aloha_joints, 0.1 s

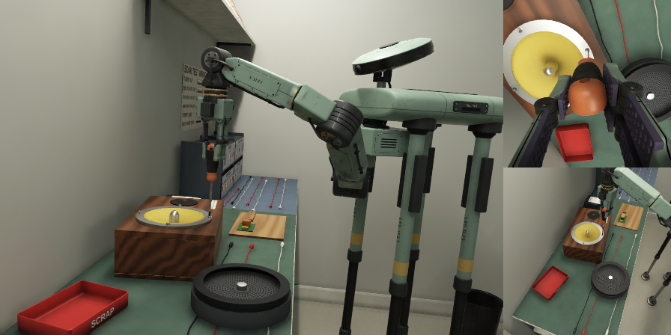R joints -60 120 70 84 60 110 97, 697 82 317, 0 0 -100, -74 67 0, 31. Torso joints 613. Base. Camera 889 1227 462, -25 -95 -15, -97 25 7
[-1.043, 2.093, 1.221, 1.467, 1.052, 1.927, 1.696, 0.26, 0.613, 0.000, 0.000, 0.000]

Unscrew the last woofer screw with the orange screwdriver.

[-1.055, 2.119, 1.252, 1.467, 1.026, 1.898, 1.192, 0.00, 0.612, 0.000, 0.000, 0.000]
